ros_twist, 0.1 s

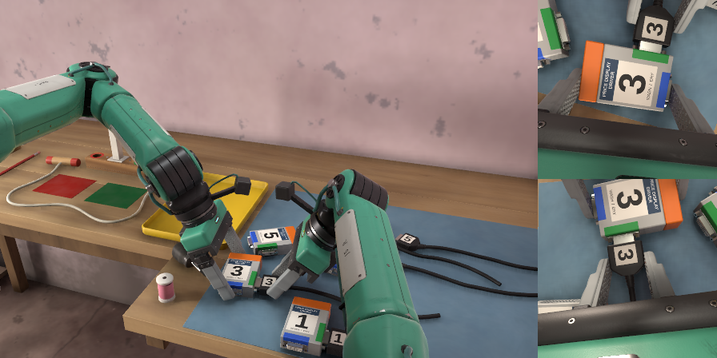R 534 106 25, -47 31 -83, 55 83 0, 39. L 476 165 18, 37 -25 -90, -54 -84 1, 96. Camera 270 -464 544, 35 81 -46, 92 -40 0

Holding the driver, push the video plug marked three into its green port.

right_twist: {linear: {x: -0.013, y: 0.009, z: -0.002}, angular: {x: 0.00, y: 0.00, z: 0.00}}
right_gripper: {position: 0.028}
left_twist: {linear: {x: 0.000, y: 0.000, z: 0.000}, angular: {x: 0.00, y: 0.00, z: 0.00}}
left_gripper: {position: 0.085}
